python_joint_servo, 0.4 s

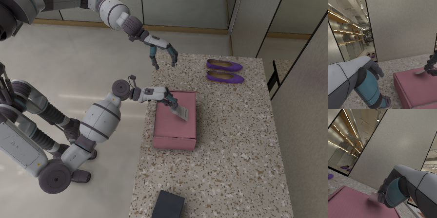R joints 52 26 -61 109 -27 -73 77, 755 4 194, 66 1 -75, 74 -13 66, 0, tips 22 46 153, 30 61 155, 5 67 154. L joints 47 61 -42 118 34 -47 70, 697 239 217, 27 -40 -88, -96 -13 -24, 66, tips 21 -15 153, 30 -101 155, 6 -101 154. Torso joints 533. Base. Camera 775 -646 1107, -5 56 -83, 100 9 0
right.servo_j([0.911, 0.448, -1.058, 1.909, -0.475, -1.281, 1.352])
right.gripper.move(0.000)
right.move_thumb(0.022, 0.046, 0.153)
right.move_index(0.030, 0.061, 0.155)
right.move_middle(0.005, 0.067, 0.154)
left.servo_j([0.819, 1.069, -0.739, 2.064, 0.589, -0.828, 1.216])
left.gripper.move(0.066)
left.move_thumb(0.021, -0.015, 0.153)
left.move_index(0.030, -0.101, 0.155)
left.move_middle(0.006, -0.101, 0.154)
torso.move(0.533)
base.move(0.000, 0.000, 0.000)

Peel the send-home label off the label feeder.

right.servo_j([0.897, 0.451, -1.058, 1.920, -0.457, -1.294, 1.338])
right.move_thumb(0.022, 0.054, 0.151)
right.move_index(0.029, 0.056, 0.153)
right.move_middle(0.006, 0.065, 0.153)
left.servo_j([0.819, 1.068, -0.740, 2.064, 0.588, -0.828, 1.216])
left.move_index(0.030, -0.102, 0.154)
left.move_middle(0.006, -0.100, 0.154)
